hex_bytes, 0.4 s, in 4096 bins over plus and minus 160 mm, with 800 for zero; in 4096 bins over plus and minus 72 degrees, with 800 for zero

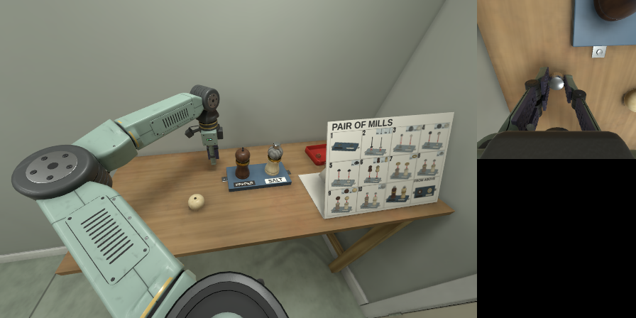R -103 428 492, 0 100 0, 11 0 -99, 24. Base. Head -9 41. Camera 1340, 0 66 75, 100 0 0

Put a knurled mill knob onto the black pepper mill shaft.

9969124488008007EADE5800800800800800
